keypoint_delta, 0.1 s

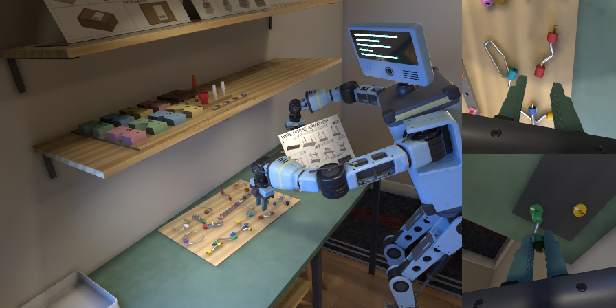R 295 812 2001, -3 99 17, -99 -1 -11, 15. L 33 832 1312, -10 98 18, 50 20 -84, 32. Base. Camera 916, -5 40 92, 99 12 0

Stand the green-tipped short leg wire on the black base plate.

R500500500486500498515500502 L500500500 B500500500
